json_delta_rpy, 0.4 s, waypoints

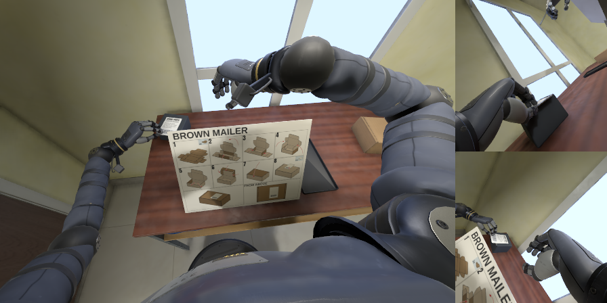R 466 -111 1150, 34 16 -93, 84 40 38, 24, tips 15 27 124, 21 66 125, 4 67 126, -13 67 122, -28 69 109. L 648 135 904, 36 -77 -53, -22 48 -85, 1, tips 16 -40 124, 21 -54 125, 4 -57 125, -12 -53 121, -28 -53 109. Base. Head -16 54. Camera 121 -20 1407, 56 -16 -81, -28 -96 0

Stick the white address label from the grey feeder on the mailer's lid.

{"right": {"position": {"x": -0.2, "y": 0.1, "z": 0.2}, "grip": 0.26, "thumb": {"thumb_x": 0.0, "thumb_y": 0.1, "thumb_z": 0.0}, "index": {"index_x": 0.0, "index_y": 0.2, "index_z": 0.0}, "middle": {"middle_x": 0.0, "middle_y": 0.4, "middle_z": -0.5}, "ring": {"ring_x": 0.0, "ring_y": -0.1, "ring_z": 0.0}, "little": {"little_x": 0.1, "little_y": -0.2, "little_z": 0.0}}, "left": {"position": {"x": -3.3, "y": 1.5, "z": 33.5}, "rotation": {"roll": 0.3, "pitch": 0.2, "yaw": 0.8}, "grip": 0.00, "thumb": {"thumb_x": 0.5, "thumb_y": -9.3, "thumb_z": -3.3}, "index": {"index_x": -0.5, "index_y": 6.4, "index_z": -2.1}, "middle": {"middle_x": -0.1, "middle_y": 3.6, "middle_z": -1.7}, "ring": {"ring_x": 0.1, "ring_y": -0.1, "ring_z": 0.3}, "little": {"little_x": 0.0, "little_y": 1.0, "little_z": 0.0}}, "base": {"forward": -0.1, "left": 0.0, "turn_left": 0.0}}
